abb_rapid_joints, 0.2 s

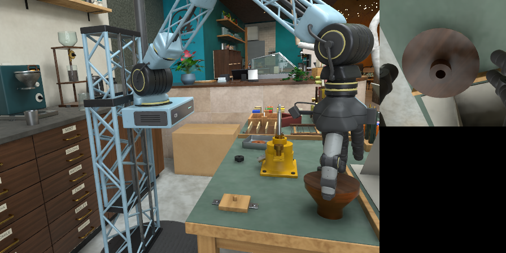R joints 31 46 -8 83 8 52 -112, 680 -463 94, 0 0 -100, 35 94 0, 130, tips 0 -77 176, 30 75 178, 0 75 178, -30 124 157. Torso joints 480. Camera 544 -1109 349, -28 94 -21, 96 27 -6
MoveAbsJ [31.4,45.5,-8.4,82.8,7.6,52.4,-111.7], vmax, fine, tool0;
g_MoveTo 129.6;
Set_thumb [0.0,-77.4,176.0];
Set_index [30.3,75.0,178.2];
Set_middle [0.0,75.5,177.8];
Set_ring [-30.3,124.2,157.5];
Set_torso [480.1];

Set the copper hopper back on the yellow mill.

MoveAbsJ [31.5,46.4,-8.2,83.1,7.6,51.0,-111.8], vmax, fine, tool0;
g_MoveTo 130.2;
Set_thumb [0.0,-77.9,175.9];
Set_index [30.3,75.0,178.1];
Set_middle [0.0,75.9,177.7];
Set_ring [-30.3,125.1,156.9];
